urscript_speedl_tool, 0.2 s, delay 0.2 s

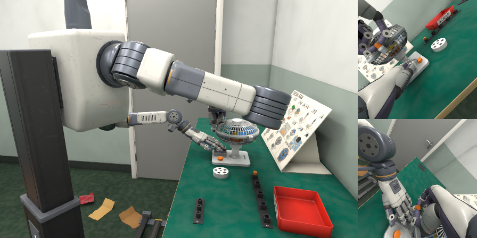R 153 346 1003, 11 99 5, 14 -7 99, 3, tips 17 33 106, 18 57 107, 6 45 63, -10 43 56, -22 42 51. L 104 484 1025, 18 98 -5, -92 19 34, 31, tips 56 -104 74, 27 -144 97, 5 -155 100, -17 -145 97, -40 -122 85. Base. Camera 1356, 0 29 96, 100 1 0

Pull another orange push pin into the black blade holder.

speedl(in_tool([-0.003, 0.000, -0.019, 0.00, 0.00, 0.00]), a=5) # right
rq_move(255) # right
set_thumb([0.000, 0.000, 0.000]) # right
set_index([0.000, 0.000, 0.000]) # right
set_middle([0.000, 0.000, 0.000]) # right
set_ring([0.000, 0.000, 0.000]) # right
set_little([0.000, 0.000, 0.000]) # right
speedl(in_tool([0.000, 0.000, 0.000, 0.00, 0.00, 0.00]), a=5) # left
rq_move(213) # left
set_thumb([0.000, 0.000, 0.000]) # left
set_index([0.000, 0.006, 0.004]) # left
set_middle([0.000, 0.000, 0.000]) # left
set_ring([-0.003, 0.007, 0.005]) # left
set_little([0.000, 0.000, 0.000]) # left
set_base([0.000, 0.000, 0.00])
